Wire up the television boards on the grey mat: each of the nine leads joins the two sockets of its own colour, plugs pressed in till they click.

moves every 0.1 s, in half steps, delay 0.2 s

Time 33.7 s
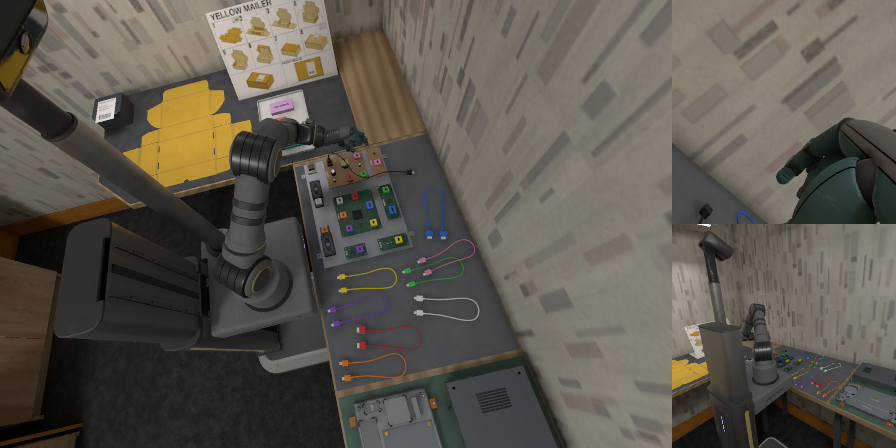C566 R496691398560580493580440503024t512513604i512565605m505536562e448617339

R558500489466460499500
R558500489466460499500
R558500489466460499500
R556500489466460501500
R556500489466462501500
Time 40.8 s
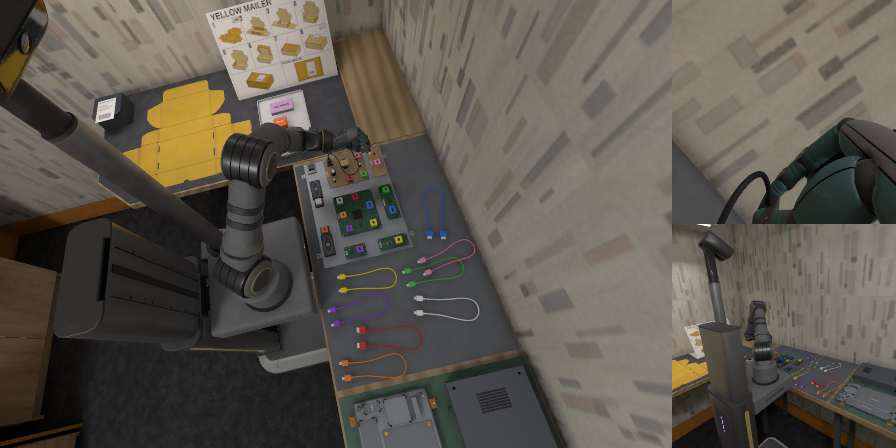C566 R499690396559580498580441514005t513526604i514549605m505537555e447612334

R438500502534538501500
R438498504536538501500
R438498504536536501500
R438498504536538501500
R436500504536538501500
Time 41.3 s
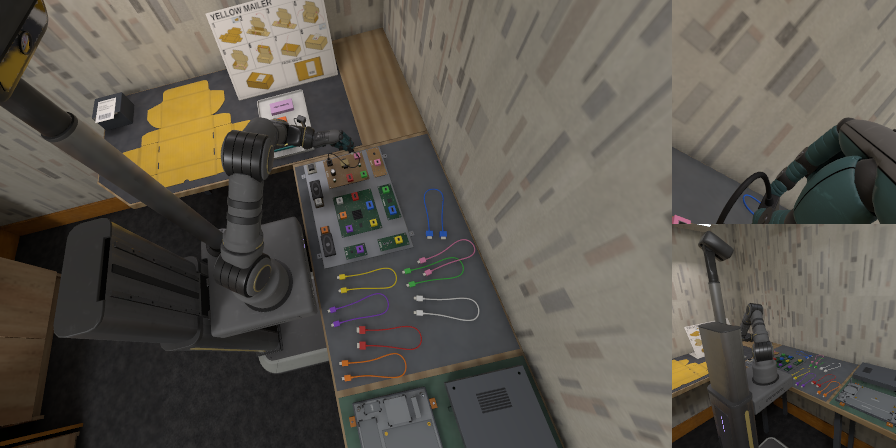C566 R486690398559581502579443478005t513526604i514549605m505537555e444616340

R436500504536538501500
R438500504534538501500
R436500504534536503500t501504499m500500501
R438500504536536503500
R438500502536538501500
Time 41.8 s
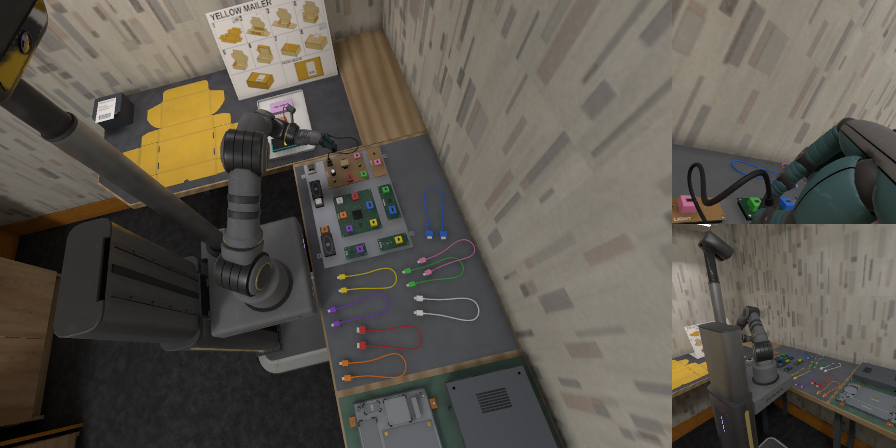C566 R473690399560580507569452446005t513526604i514549605m505537555e440620345

R438500502536538501500
R440506502534538501500
R446514505534538501500e476524519
R454526503534536501500e474524519
R460536503536536501500
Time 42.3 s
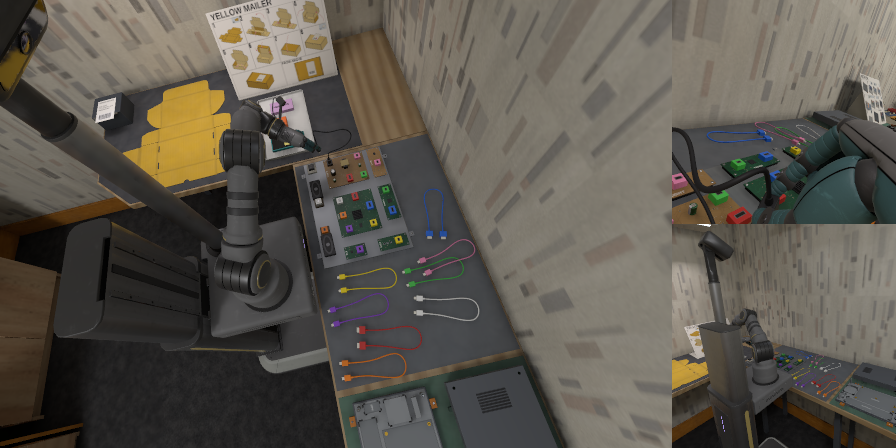C566 R461691400562578511553469421005t513526604i514548605m506537555e437624349

R464544501536536501500
R468548501534536503500
R472552501530530503500
R478554501524524503500
R486552500516516500500
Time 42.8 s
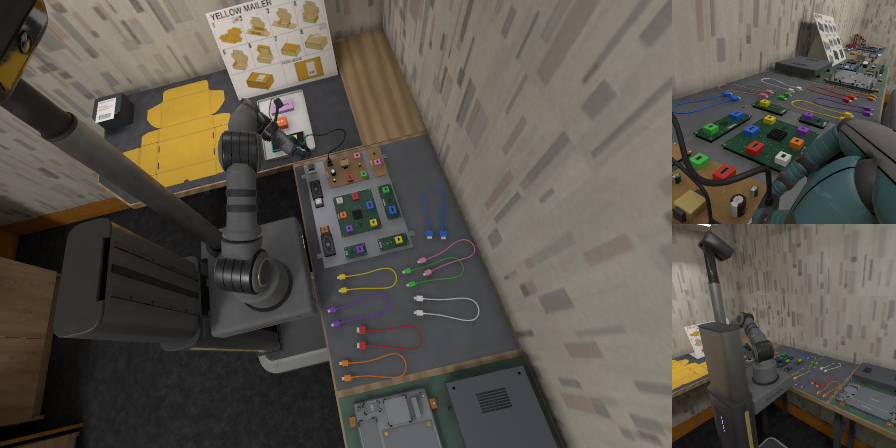C566 R453698401564575513531490405005t513526604i514548605m506537555e433630353

R494548500510510500500
R498540498
R500530498
R500518498
hold
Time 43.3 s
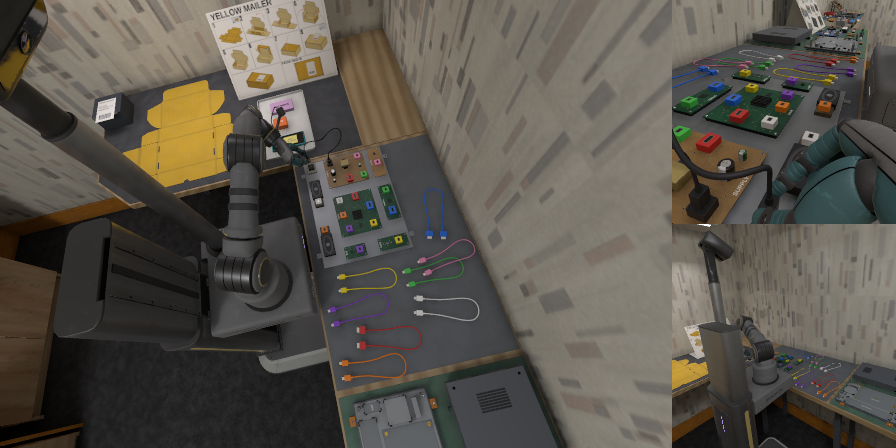C566 R450708401565574514521499402005t513526604i514548605m506537555e432635355

hold
R502500498
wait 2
R506504498492502506500
R508508496486504510500
R508512496
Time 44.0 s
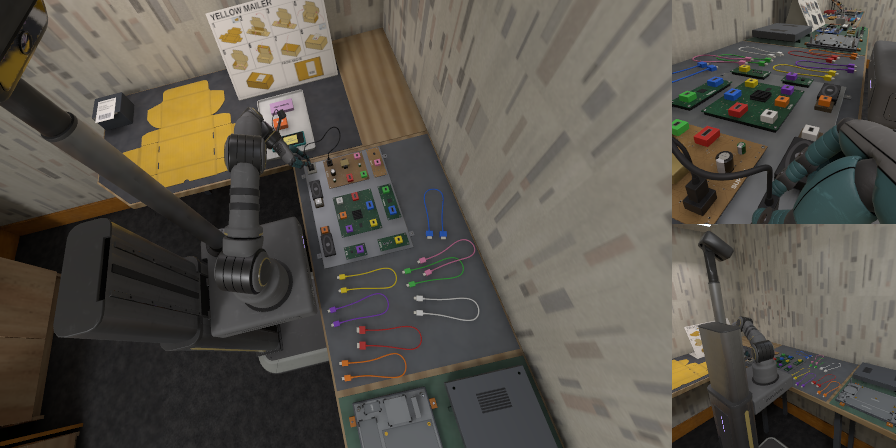C566 R450710401565574514522500402005t513526604i514548605m506537555e432637356

R506510496
R504510498
R502508498
hold
hold
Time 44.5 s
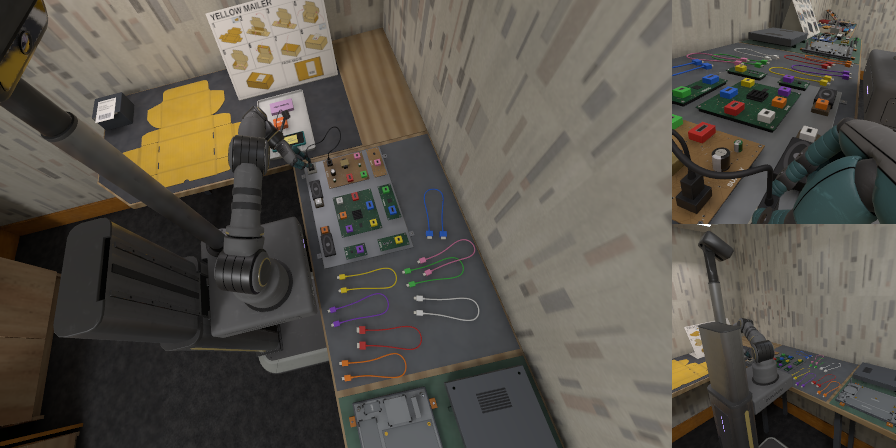C566 R451712401562578508520494402005t513526604i514548605m506537555e433639357

Rt501506499i501494498
Rt501507498i501493497m500500499
Rt501509498i501492497m500500498
Rt500510497i501491497
R502502500498498502500t501517495i502485494
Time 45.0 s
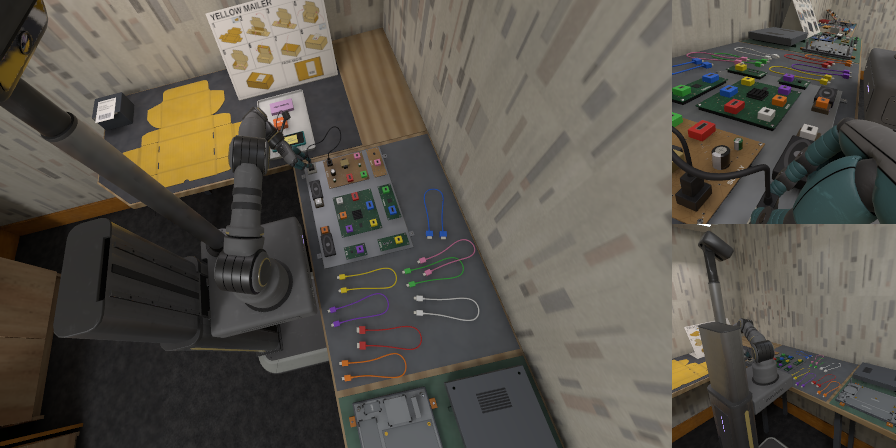C566 R451713401562578508520494402005t514525604i514548605m506537555e433640357

R502504500496496506500t502524490i504478489
R504506500494494508500i504477488
R506508500492494510500t502524490m500500499
R508508502494494510500t501523490i505476488
R508510500
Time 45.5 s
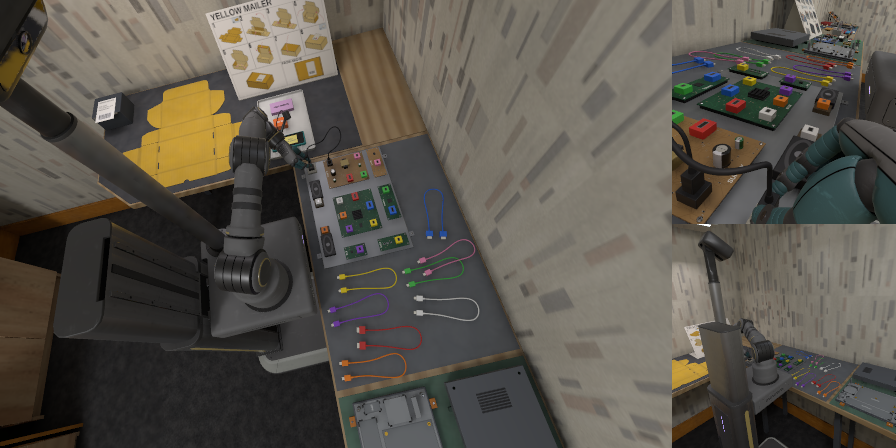C566 R451713401561579508522493403003t515527604i514547605m506537554e433640357

R504510500
R496512498
R492512498
R490512496
R496514498
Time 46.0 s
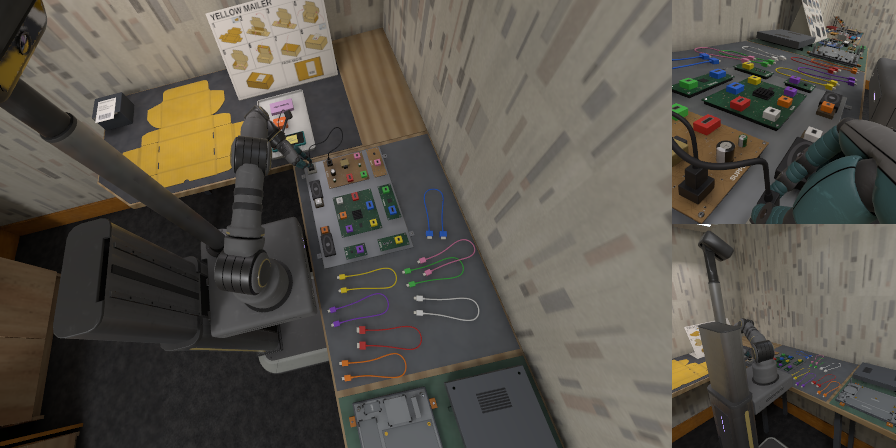C566 R451713401558581507524491403003t515527604i513547605m506537553e434640357

R504514498
R510512500
Rt499523491
hold
hold
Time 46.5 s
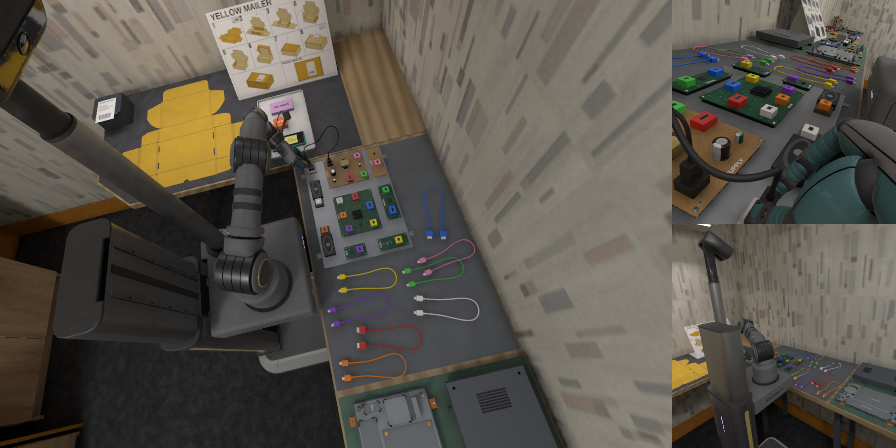C566 R450714401558581507524491403003t516527604i513548605m506537553e434640357

hold
hold
hold
R506510500498500502500
R508508500496500502500t498523490
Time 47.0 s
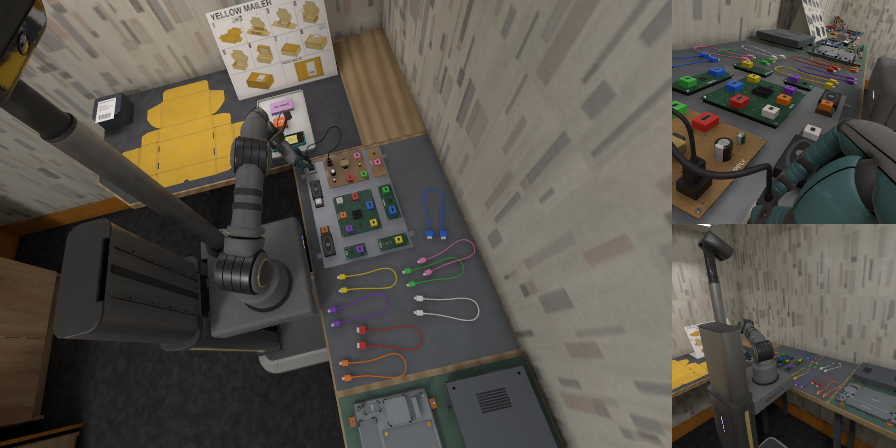C566 R451714401558581507524491403003t516527604i514547605m506537553e434640357

R510506500494500500500
R508504500494500500500t498523491i504478489
R504504500
R500506498
R494506496
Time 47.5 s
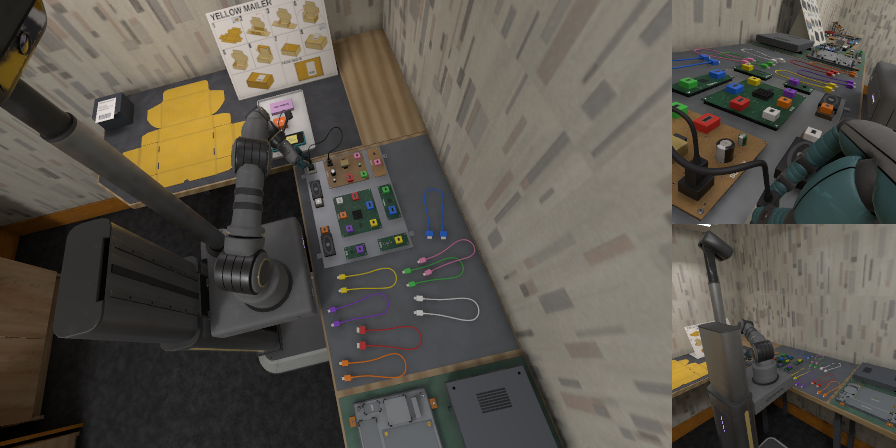C566 R452714401558582505524488404003t514526604i514547605m506537553e434642358

R492508494
hold
R498508496
R504510498
R508510500
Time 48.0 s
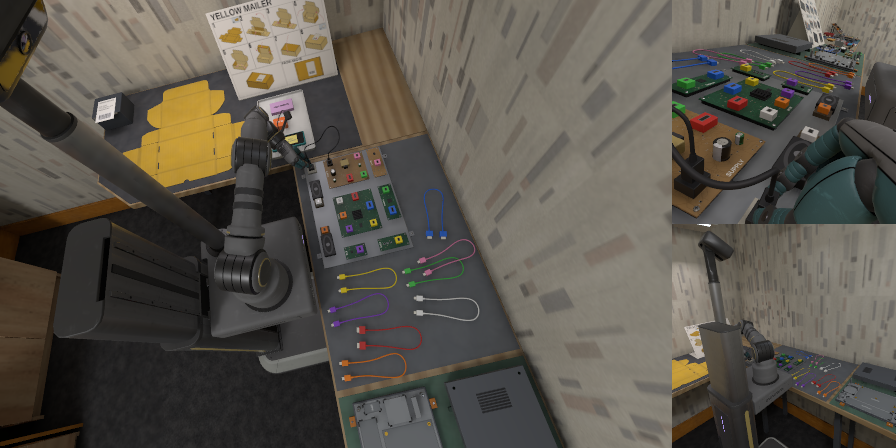C566 R450714401558582504524488404003t513526604i515547605m506537553e433642358

R510510500
hold
hold
hold
hold
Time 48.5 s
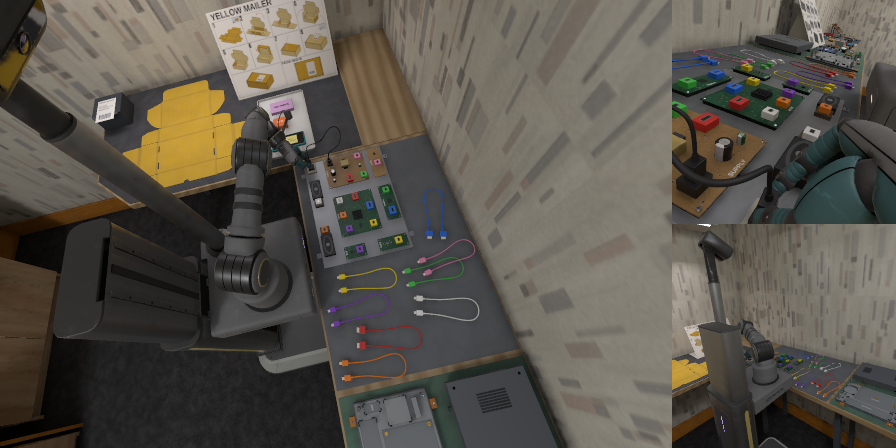C566 R451714401558582504524488404003t513526604i515547605m506537553e434642358

hold
R506510498504502502500t503530486i505472484
R508512496508504502500t503532484i505471482
R506514496512508504500
R500514494514508504500i506471482
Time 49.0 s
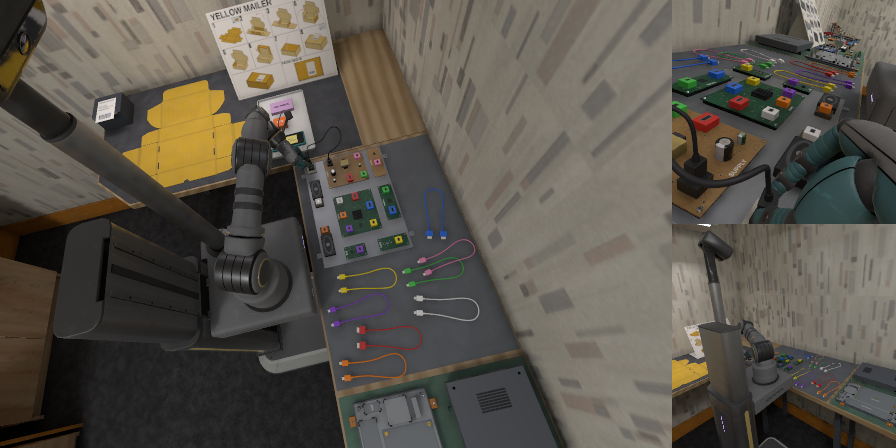C566 R451714401558582505524489403003t513527604i514547605m506537553e434642358

R498514494
R496516496
R500518498
R504518498
hold
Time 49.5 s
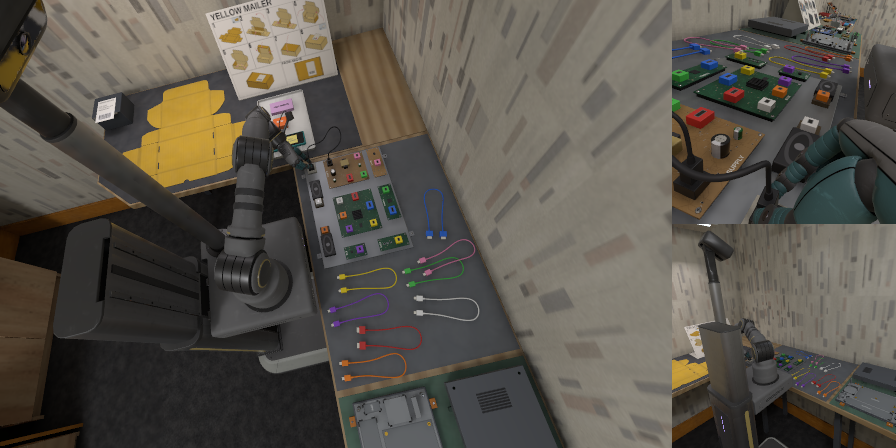C566 R451715401557582508520496402002t513527604i514546605m506537553e435640357

hold
R506514500500500502500
hold
hold
hold
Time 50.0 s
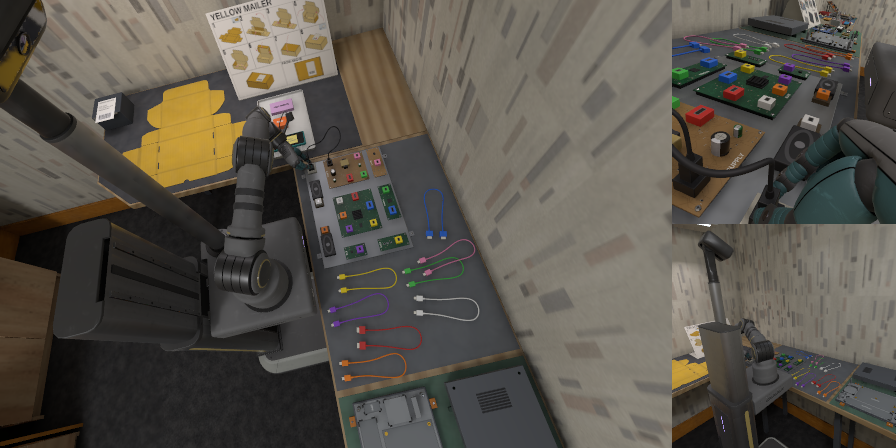C566 R451715401557582508520496402002t513527604i514546605m506537553e435640357

hold
R504512498t504530485i506471483
R502506498t501515495i502485494
R502500498t499500500i500500501
R502494500498500500500t499499500i500501500
R502488502t499498500i500501499
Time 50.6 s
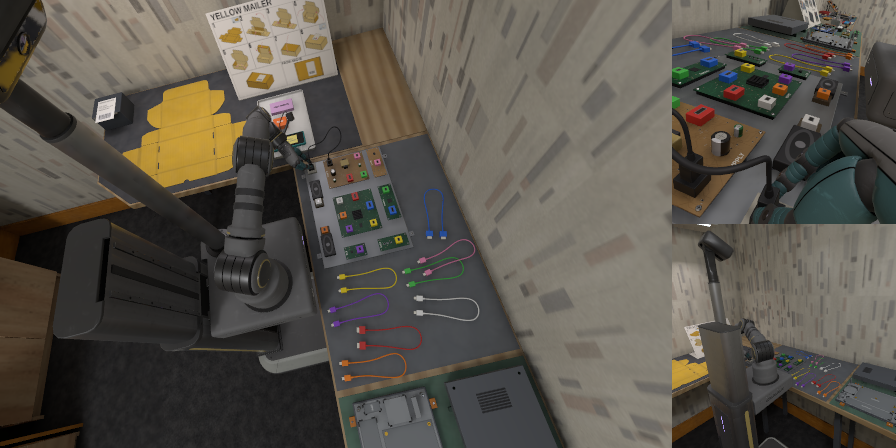C566 R451715401557582508520496402003t514527604i513547605m506537553e435640357

R502480502496498498500t500498500i501501499
R500474504t500497499i500502499
R500474504496496500500
R500478504496498500500t500499500
R502486502i500501500m500500501
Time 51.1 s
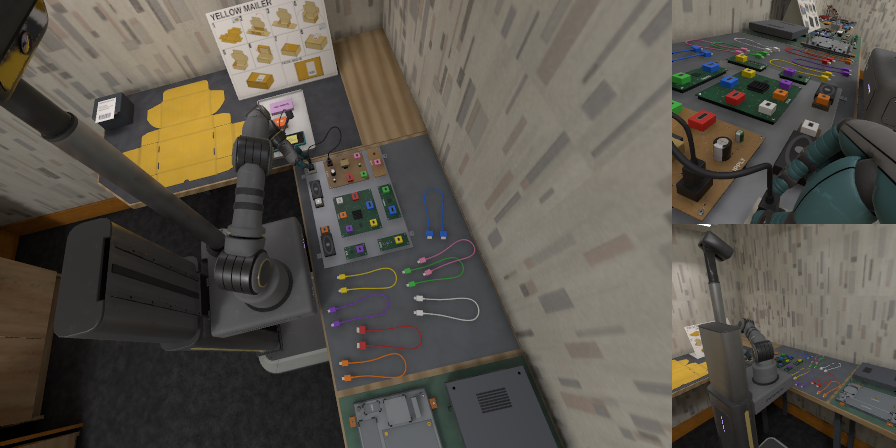C566 R451713401557582507520494402007t513524604i514550605m506537553e435640357

Rt500501501i500502501m500500502
Ri500502501m500499506
Ri500502500m500499504
Rt500501500m500498504
Rm500499503
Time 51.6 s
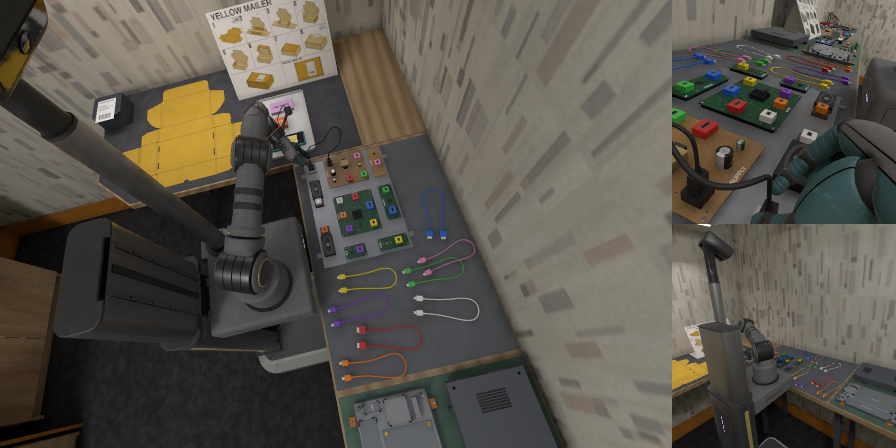C566 R451710402557582506521493403009t513523604i513553605m506537555e435639357

Rt500505500i500497500m500501505
R502500496
hold
R502500494t500504500i500497500
R502502496t500504500i500497500
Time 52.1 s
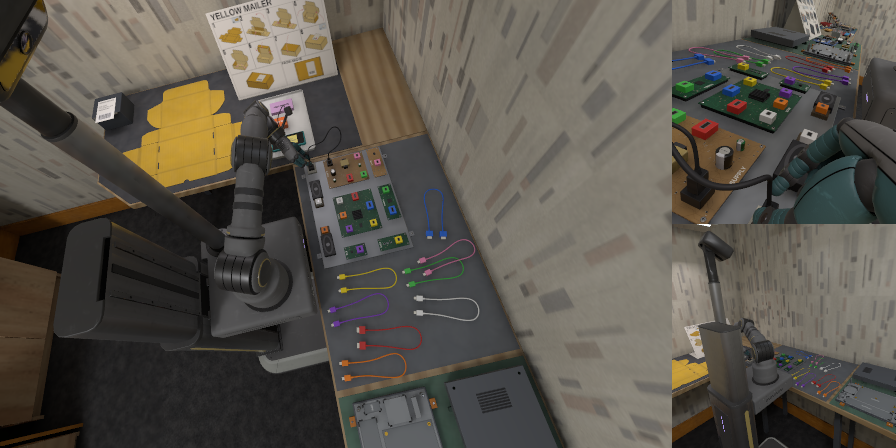C566 R451710402557582506521493403004t513527604i513551605m506537562e435639357

R500502496t499500500i499500500
R500506496t500506498i501494498m500500499
R500508496t499501500i500499500m499500500
R500510498t501506498i501495498m500500499
R500512498t501513495i502489495m500500497
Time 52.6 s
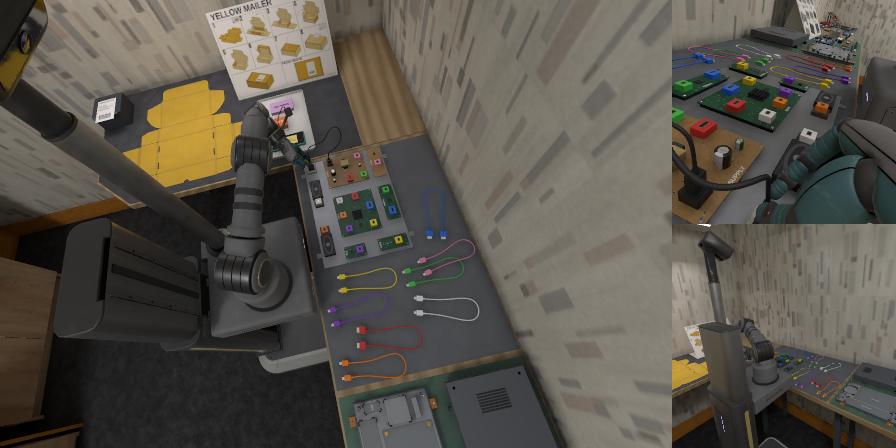C566 R451711402557582506521493403000t513531604i514547604m506537562e435639357

R502516498t502521490i504481490
R502518498500500500500t501520491
R502520500m500500497
R504524500i504481491
R504522500m500500497
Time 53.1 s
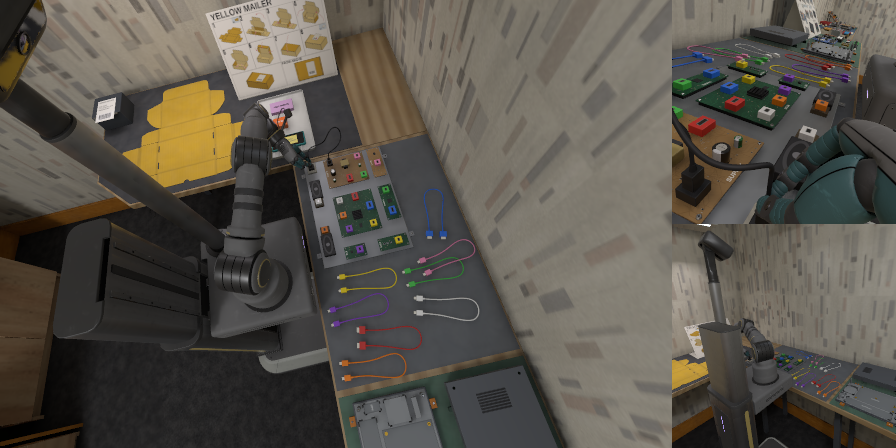C566 R451712401558581506521493402000t516534603i514547604m505537559e434640357

hold
R506522500500498502500m500500498
hold
Rm500500498
hold
R504520500m500500498
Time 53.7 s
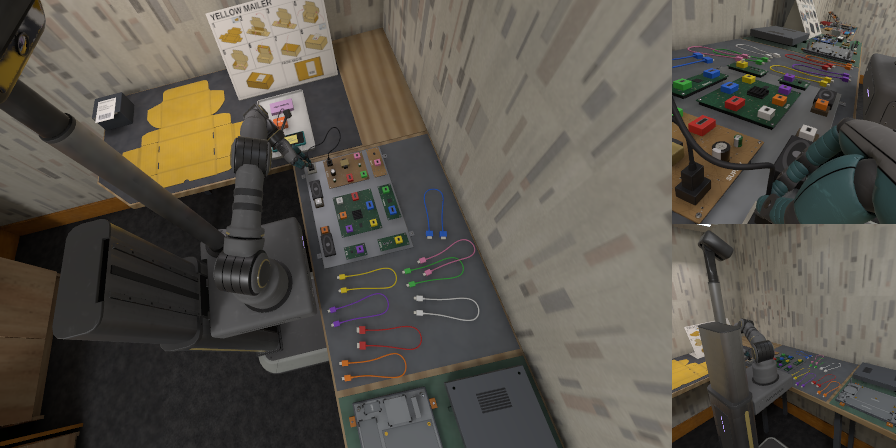C566 R451712401558581507521493403000t516534603i514547604m506537556e434640357

R504508500500500502500t499512495i502488495m500500501
R502496498500500500500t498496500i500503500m500499504
R498492498t497485501i499513501m500498506
R494488498t497483501i499516501m500500506
R484482496t497484501
R476476493t499493500i500505500m499501503
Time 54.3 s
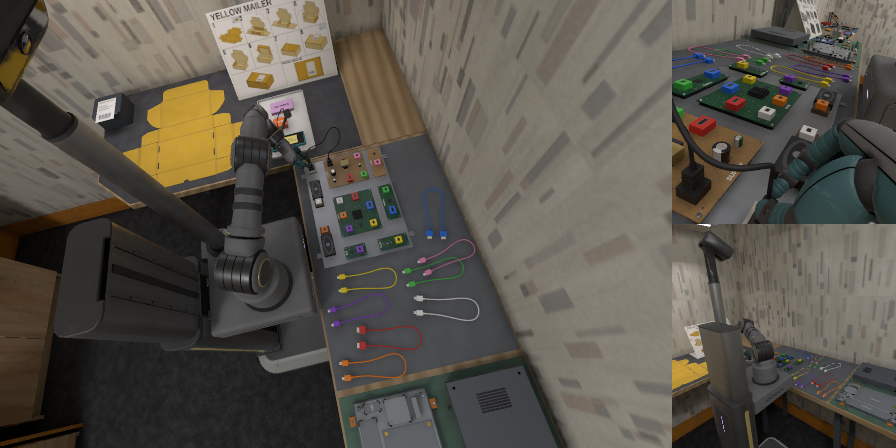C566 R450712401558581507522493403004t514527604i513553605m506536559e434640357

R470466493500498500500t500498500
R468452493500494500500m500500501
R474432493500488500500
R480412493500480500500
R488390496500474500500
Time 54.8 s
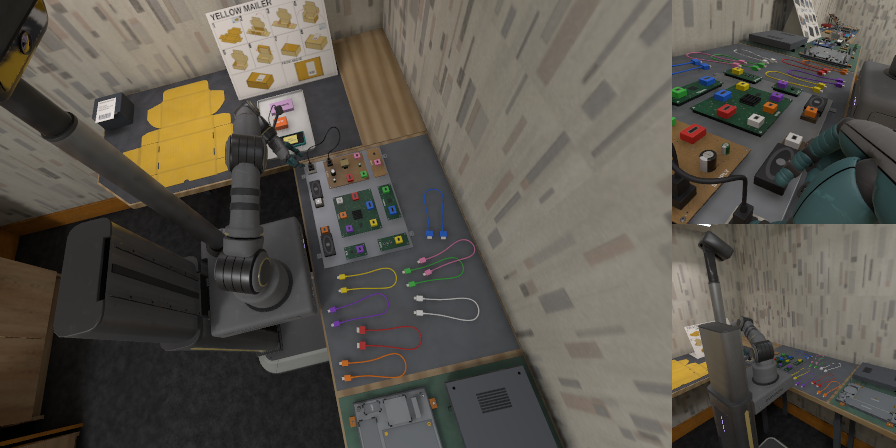C566 R445706401558581508523493403019t513517604i513562605m505537562e433637356

R496378496500468500500
R500378496500468500500
R502388494500470500500
R502414496500476500500
R502438496500484498500
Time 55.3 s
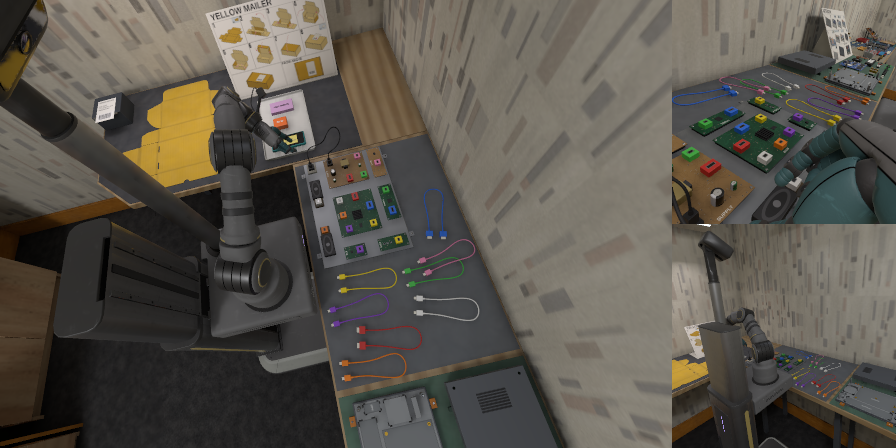C566 R443684400555581519541493409019t513517604i513561605m505537562e432623348

R502464498
hold
R502494498500498500500
hold
hold
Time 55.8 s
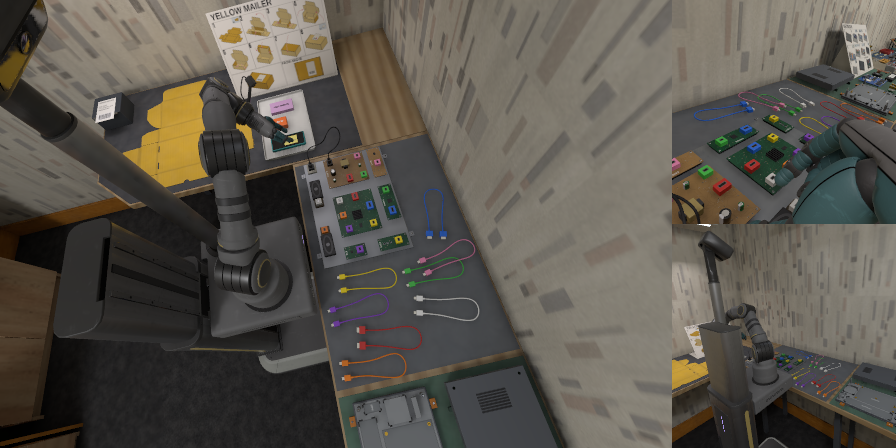C566 R443674400554581524549493413019t513517604i513561605m505537562e432616342

hold
R506500498498500502500
R522504499494502504500
R554510493486504508500
R596520486476508513500
R643530474465512523500e554510501
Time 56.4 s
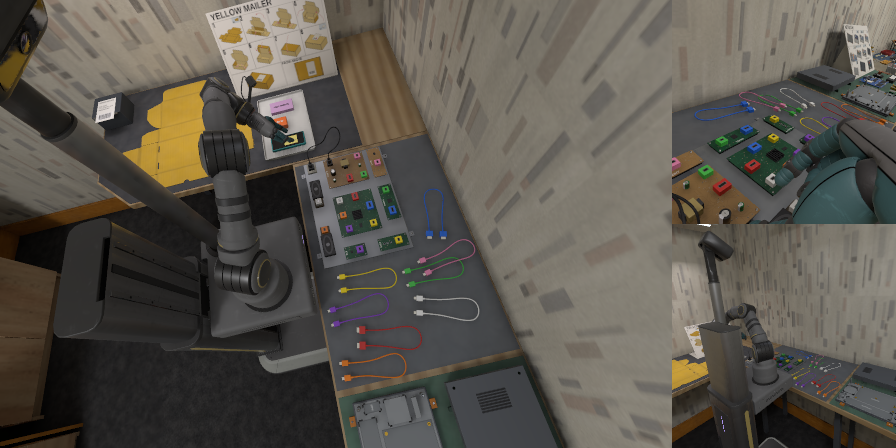C566 R444674400553581523550492413019t513517604i513561605m505537562e432616342

R683540453457514533500e574514496
R716546425451516543500
R737552392449518553500
R746554352450520565500
R741556316456520573500
